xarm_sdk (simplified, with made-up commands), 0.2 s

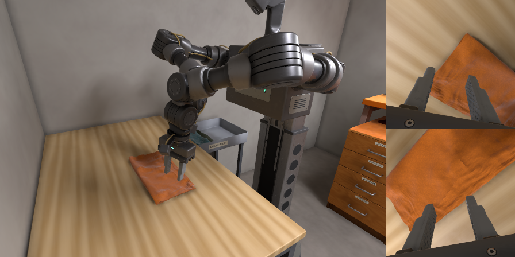R 483 -19 910, 39 -1 -92, -45 -87 -18, 42. L 572 140 912, 9 -10 -99, 45 -88 13, 43. Base. Camera 805 686 1320, -45 -80 -39, -87 49 0
right.set_servo_cartesian([482.9, -19.1, 910.1, -168.8, -19.8, -31.3])
right.set_gripper_position(323)
left.set_servo_cartesian([572.4, 140.1, 911.9, 172.3, -1.8, 27.3])
left.set_gripper_position(332)
base.move(0.0, 0.0, 0.0)

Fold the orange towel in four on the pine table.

right.set_servo_cartesian([485.8, 8.3, 909.0, -172.0, -20.2, -24.2])
right.set_gripper_position(347)
left.set_servo_cartesian([585.3, 137.9, 910.7, 173.1, -1.2, 21.3])
